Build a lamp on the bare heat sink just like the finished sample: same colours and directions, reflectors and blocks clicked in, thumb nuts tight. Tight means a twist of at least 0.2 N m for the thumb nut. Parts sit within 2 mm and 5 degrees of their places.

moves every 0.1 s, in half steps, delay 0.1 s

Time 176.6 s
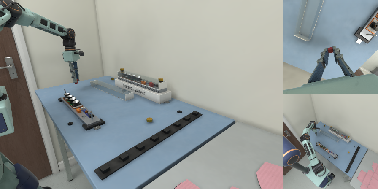C521 R387573522499600501490501401019e361479443

R541490400498480499500
R540494399497480498500
R540496402496480499500
R542496403497480501500e508446462
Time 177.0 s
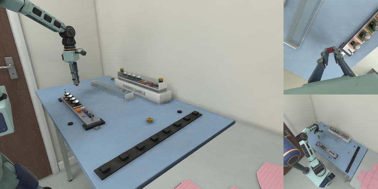C521 R396571501500600501504501400019e358461433

R543496402497480501500
R540496402498480499500
R543494402498480499500
R543494402498480499500
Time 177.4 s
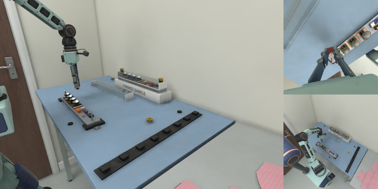C521 R405570479500600501520501402019e361448424

R542494403497480501500
R541496405497480501500e527464463
R542496403498480499500
R543494406498480499500
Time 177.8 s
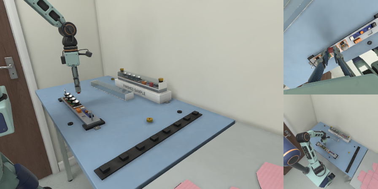C521 R415568458499600501535501406019e368438414

R543494406498480499500
R542496403498482499500
R541496405498482499500
R540498407497480501500
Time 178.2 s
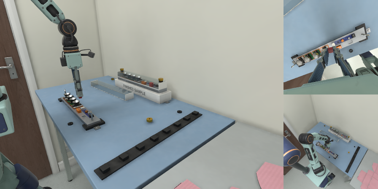C521 R424567436500600501548501412019e377430404

R538508413497482501500
R534522427498486499500
R524540449498490499500e532512521
R514552471498494499500
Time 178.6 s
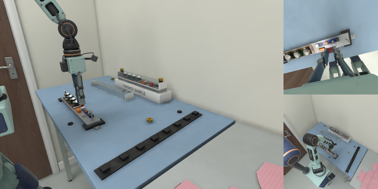C521 R432570419500600501559501419019e386427397

R506546487
R502532497
R500516500501500498500
hold
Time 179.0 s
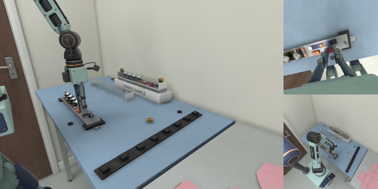C521 R433579416500600500560500420019e392431404

R500500500
R500500500
hold
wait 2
R500506500
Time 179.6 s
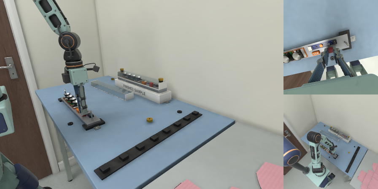C521 R433579416500600500560500420019e393431404

R498510499
R500512500
R500510500
R500506500
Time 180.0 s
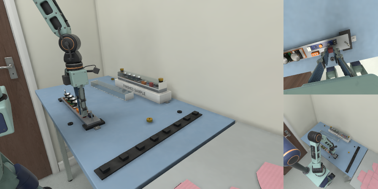C521 R433581416500600500560500420019e395432405

hold
hold
R500512500
R500518500
R500518500
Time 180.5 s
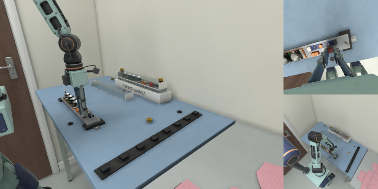C521 R433582416500600500560500420019e395432405

hold
hold
R500508500
R500500500
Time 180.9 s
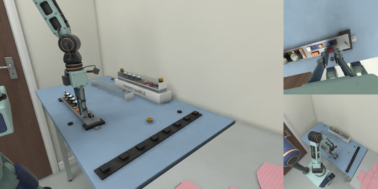C521 R433582416500600501560500420019e395432405

R500498500
hold
hold
R500498500499498502510
R500498500499500502508
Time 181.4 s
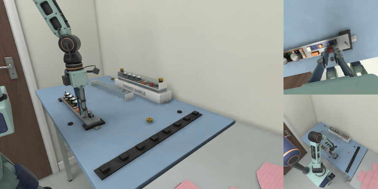C521 R433582416500600501560500420019e395432405

hold
hold
R500494500
R500482500
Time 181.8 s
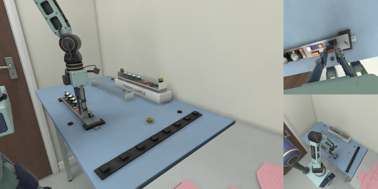C521 R433581416500600500560500420027e395432405

R503466507500494500500
R508452517500488500500
R517450540500476500540
R527462565500458500540
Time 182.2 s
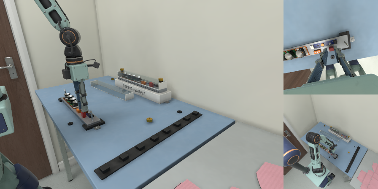C521 R434573419500600501566501425027e389428400

R537478589498444499540
R543492602498434499539e516530551
R544498608500430500500e525536557
R546500609502430501500e531540551
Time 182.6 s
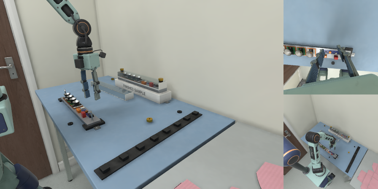C521 R442568438500600499592500460066e392434409

R546500609503430499500e537542546
R546500609501430498500
R544500608501432498500
R545502611503430499500
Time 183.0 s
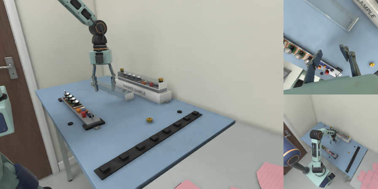C521 R451569459499600499600501506072e398442417

R543502602503436499500
R539500590503444499500
R529508572503454499500
R522524550503466499500
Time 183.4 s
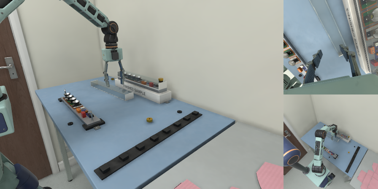C521 R460569484499600499583502556072e410457427

R514534533503480499500
R507532514503492499500
R502520504
R500510500
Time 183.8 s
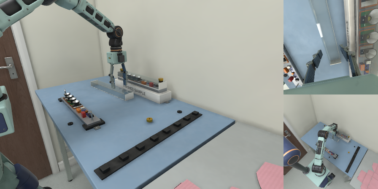C521 R463575489498600500574502567072e414463430

hold
hold
hold
hold
hold
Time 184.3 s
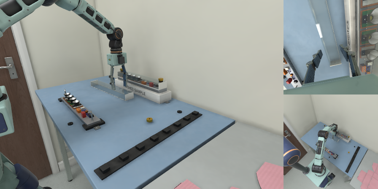C521 R463576489499600500575501567072e414463430

hold
R491500511e489506510
R480502523
R464502541
R449502555
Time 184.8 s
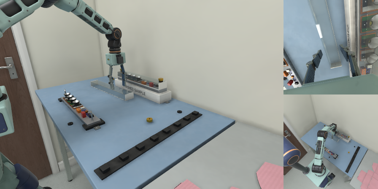C521 R459577494499600500575501566072e411465432

R440502566
R439504568
R449506555
R461510541
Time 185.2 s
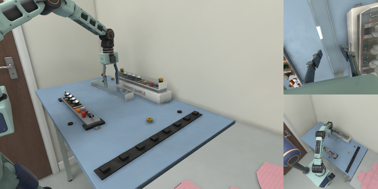C521 R446577508499600500575501567072e406472438

R479524525
R488538514
R497538505
R499524502
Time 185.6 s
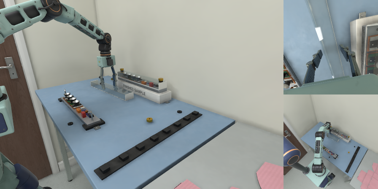C521 R443583511499600500575501567072e405477440

R500512500
hold
hold
R500500500500500500475
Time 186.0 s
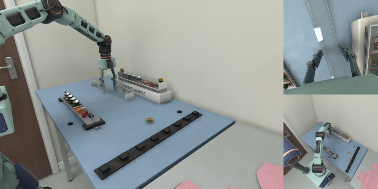C521 R443586512498600500575501567072e405478441

hold
hold
hold
hold
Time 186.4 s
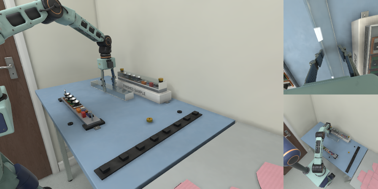C521 R443586512498600500575501567057e405478441

hold
hold
hold
R500488500
R499474497
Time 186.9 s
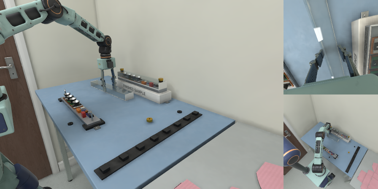C521 R443585512498600500575501567057e405478441

R494458484
R486450467e475440479
R477452447500502500500
R470462430
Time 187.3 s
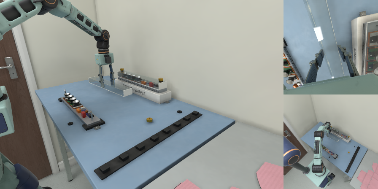C521 R440576505499600501575500566057e401465436

R467472416498502499500
R464476409497502501500
R461478410497504501500
R459478409
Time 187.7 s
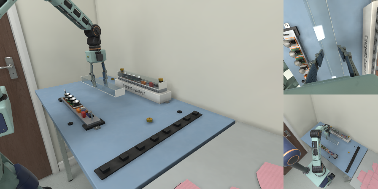C521 R433571488499600501576500565057e396451427

R460478407497502501500e471442445
R462480408497502501500e472446444
R462480408497504501500e477450440
R463480411e480454436
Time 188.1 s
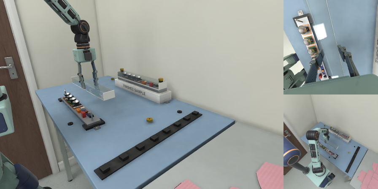C521 R424565466500600501578500563057e389435411

R463480411499502502500e480458432
R465482415499502502500
R471498428497502501500
R480514451497502501500
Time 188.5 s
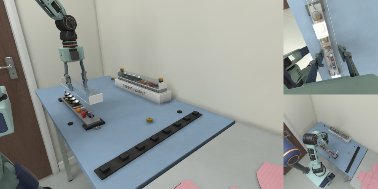C521 R416562447500600501579500561057e385427397

R489524476
R497522491
R499514497
R500506500
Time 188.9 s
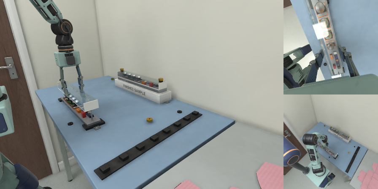C521 R415567444499600500580501561057e385427397

hold
hold
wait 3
R500508500
R500520500
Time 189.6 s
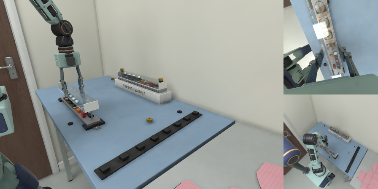C521 R415567444499600500579501561057e386427398

R502530501
R502534501
R500530500
R500522500
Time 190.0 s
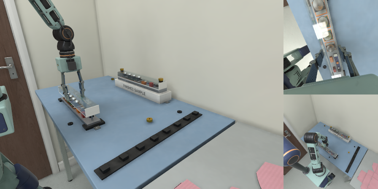C521 R415574444499600500579501561057e388431404

R500514500
R500510500
hold
hold
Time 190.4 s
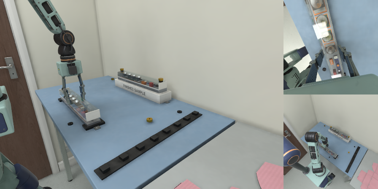C521 R415578444499600500580501561057e389432406

hold
R500504500
R500510500
R500512500
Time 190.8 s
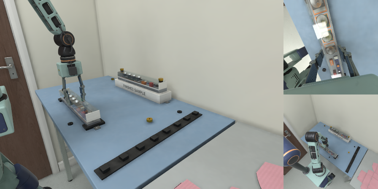C521 R415579444499600500579501561057e389432407

R500510500
hold
R500504500
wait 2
R500502500
